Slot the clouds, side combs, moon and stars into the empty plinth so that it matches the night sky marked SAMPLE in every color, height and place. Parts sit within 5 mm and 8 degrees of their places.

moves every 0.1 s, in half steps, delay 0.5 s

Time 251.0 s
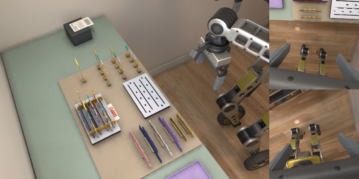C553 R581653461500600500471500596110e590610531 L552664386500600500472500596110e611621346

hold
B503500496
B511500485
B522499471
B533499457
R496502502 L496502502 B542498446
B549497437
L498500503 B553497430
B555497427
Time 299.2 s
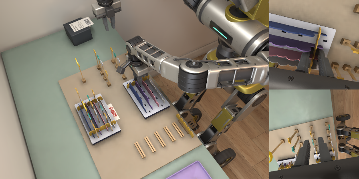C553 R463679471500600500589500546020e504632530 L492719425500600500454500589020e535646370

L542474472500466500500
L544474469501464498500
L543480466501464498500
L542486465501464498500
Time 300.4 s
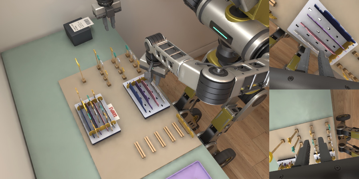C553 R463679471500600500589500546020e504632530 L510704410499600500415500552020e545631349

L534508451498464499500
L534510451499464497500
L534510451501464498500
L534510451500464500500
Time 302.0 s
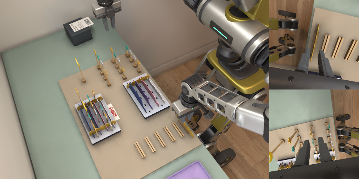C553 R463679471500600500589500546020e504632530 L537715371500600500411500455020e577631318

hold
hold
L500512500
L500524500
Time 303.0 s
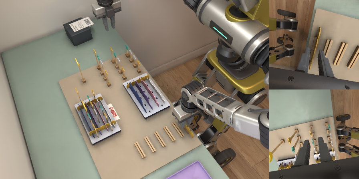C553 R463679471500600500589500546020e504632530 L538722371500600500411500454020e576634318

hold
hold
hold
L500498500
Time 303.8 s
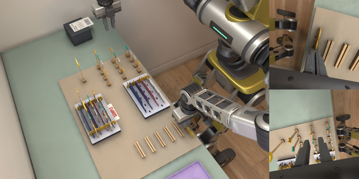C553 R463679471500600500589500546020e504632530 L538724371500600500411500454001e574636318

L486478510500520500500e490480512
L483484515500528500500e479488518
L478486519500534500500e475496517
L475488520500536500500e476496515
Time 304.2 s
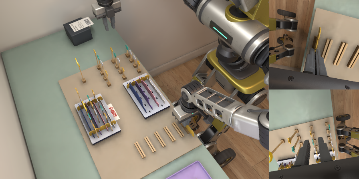C553 R463679471500600500589500546020e504632530 L538720371500600500411500454001e575635318

L475490520500538500500
L474492521500536500500
L474494521500536500500
L475492520500536500500
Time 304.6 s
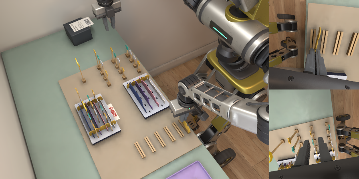C553 R463679471500600500589500546020e504632530 L534716373500600500404500470001e574631320

L475492520500536500500
L474492521500536500500
L474494521500536500500
L475492520502536501500
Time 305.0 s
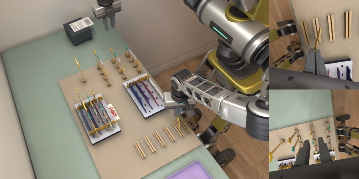C553 R463679471500600500589500546020e504632530 L529714378500600500400500498001e568631323

L475492520502536501500
L474492521499536502500
L473492520499538502500e478496524
L473492520500538500500
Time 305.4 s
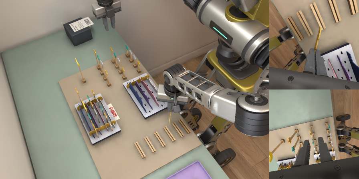C553 R463679471500600500589500546020e504632530 L523712382500600500403500525001e563631327

L475492520500536500500
L475494520500536500500
L474494521500536500500
L474494521500536500500
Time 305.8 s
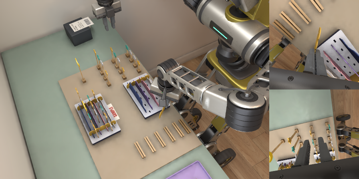C553 R463679471500600500589500546020e504632530 L518710387500600500414500551001e558632331

L478494519500532500500
L481498514500528500500
L490508508499522502500
L495518504499514502500
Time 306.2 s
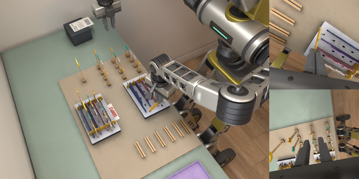C553 R463679471500600500589500546020e504632530 L512709391500600500431500572001e554632335

L499524502500506500500
L500524500
L500516500
hold
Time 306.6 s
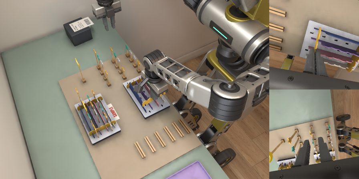C553 R463679471500600500589500546020e504632530 L508708395500600500450500586001e550634339

hold
hold
L500500500500502500500
L500502500500504500500
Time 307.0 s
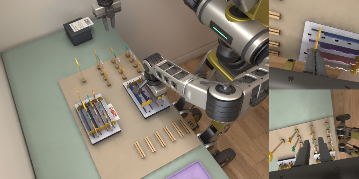C553 R463679471500600500589500546020e504632530 L508713395500600500453500588001e549637340

L500506500
L500508500
L500508500
L500508500
L500510500
L500510500
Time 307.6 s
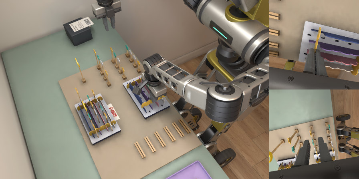C553 R463679471500600500589500546020e504632530 L508713395500600500455500589001e549637340

L500510500
L500510500
L500510500
L500510500
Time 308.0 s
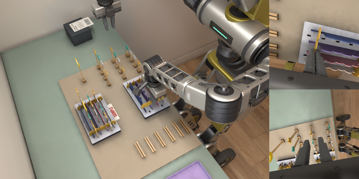C553 R463679471500600500589500546020e504632530 L507715395500600500455500589001e548638340

L500508500
hold
hold
L500502500500500500519
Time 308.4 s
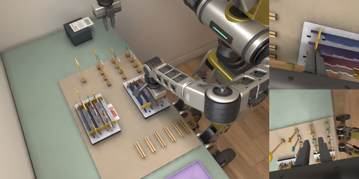C553 R463679471500600500589500546020e504632530 L507717395500600500455500589001e548640340

hold
hold
hold
L500492500
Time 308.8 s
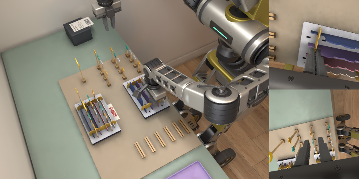C553 R463679471500600500589500546020e504632530 L507719395500600500455500589001e548640340

L500478500
L502458497e510470495
L505438489
L509420479
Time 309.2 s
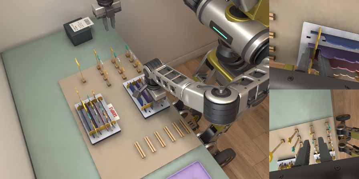C553 R463679471500600500589500546020e504632530 L507719395500600500455500589020e548641340

L513410468
L515406462
L515406462
R504504498 L518410457e547460475
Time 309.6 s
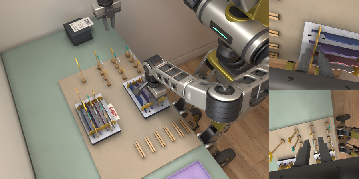C553 R463679471500600500589500546020e504632530 L508712395500600500455500589020e549637340

R513510494 L522416448e552464471
R527522484 L526430434e559478464
R543536473 L532450418e566492457
R557548468 L537468410500500500540e571504453
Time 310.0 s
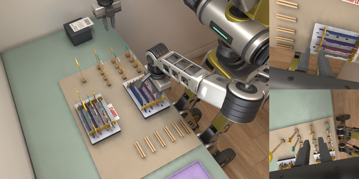C553 R463679471500600500589500546020e504632530 L511693388500600500455500589020e556628335

R564556463e493518500 L539474406500500500540e573508457
R565560461 L538482408500500500540e570514462
R563562462 L535490413498500499540e564516467
R554558468 L529504426498500499540e552520474
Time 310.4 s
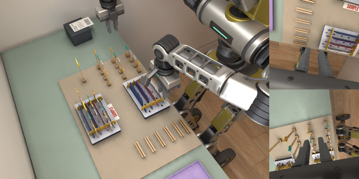C553 R467683469500600500589500546020e504633531 L516676375500600500455500589020e568621328

R541552477 L521524445498500499512e539522480
R525542487 L513534465
R510532495e493514496 L505530484
R503520499e497514501 L502520497500500500500
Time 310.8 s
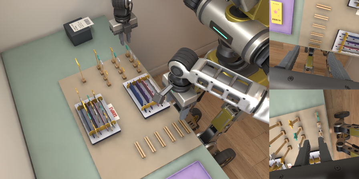C553 R481695461500600500589500546020e503636530 L524671355499600501455499589083e584623318

Re499508502
hold
hold
hold
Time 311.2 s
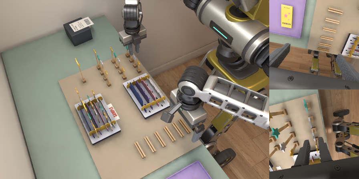C553 R489705457500600500589500546020e500636527 L528676345500600500455500589110e593628314

R497508501
R497518501
R497530501
R499536502
R499532502e496520500
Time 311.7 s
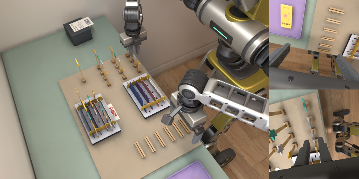C553 R489707457500600500589500546020e499638527 L528678345500600500455500589110e593629313

R500520500e498520503
R500510500
R500504500
hold
